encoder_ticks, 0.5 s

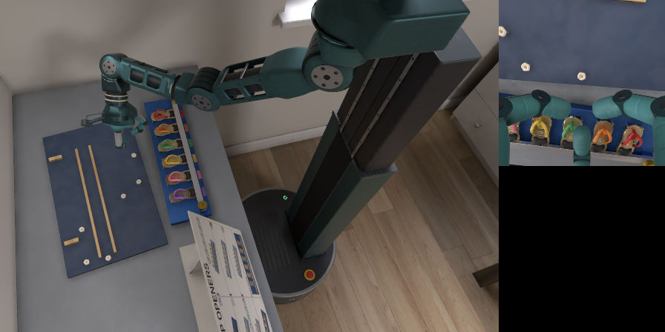R joints 33 45 47 39 -102 79, 546 -217 127, 0 0 -100, -29 -96 0, 26, tips 0 -21 137, 18 11 136, -18 10 137. Torso joints 765. Base. Camera 419 488 1135, -19 -46 -87, -97 24 9
2420,2561,2582,2495,892,2950,26,0,-21,137,18,11,136,-18,10,137,765,0,0,2048

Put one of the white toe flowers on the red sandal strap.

2420,2560,2592,2497,885,2955,26,0,-21,137,18,11,137,-18,11,136,711,0,0,2048
